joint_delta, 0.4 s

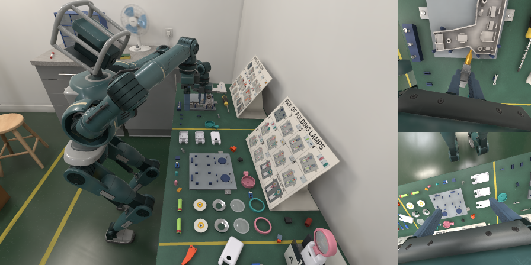R joints 136 26 -104 91 -49 97 -118, 406 -93 284, 0 0 -100, 0 100 0, 110. L joints 109 49 -108 93 102 -86 -60, 493 266 79, 0 -1 -100, 98 -20 0, 18. Torso joints 263. Base. Camera 411 -849 695, 5 79 -61, 100 -3 4

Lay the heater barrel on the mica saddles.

L483538493323484478364493 B500500500
